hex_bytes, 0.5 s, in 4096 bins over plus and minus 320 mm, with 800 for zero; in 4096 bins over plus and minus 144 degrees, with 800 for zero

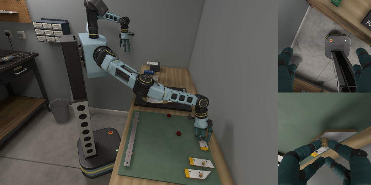R 390 636 555, 25 92 -32, 78 0 62, 9, tips 18 -12 131, 19 13 131, -19 7 130, -19 -6 131. L -112 385 1346, 0 100 0, 40 0 -91, 112, tips 19 66 131, 19 -66 131, -19 -66 131, -19 66 131. Base. Camera 678, 3 54 84, 100 -5 0

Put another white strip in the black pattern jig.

7D4802791800800800FFF800800800800800800800800800800800800800800800800800800000800800800800800800800800800800800800800800800
